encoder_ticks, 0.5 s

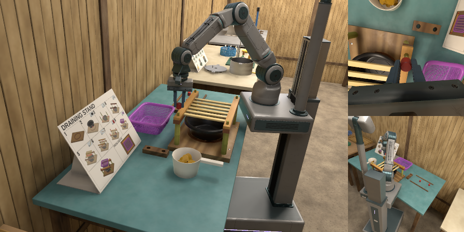R joints -17 34 20 91 -14 57 133, 533 281 234, 0 0 -100, 100 -3 0, 23. Torso joints 533. Base. Camera 552 1534 771, 0 -90 -43, -100 -2 4
1859,2439,2279,3083,1893,2696,3559,23,533,0,0,2048

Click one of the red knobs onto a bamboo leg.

1867,2457,2290,3085,1876,2685,3571,0,532,0,0,2048
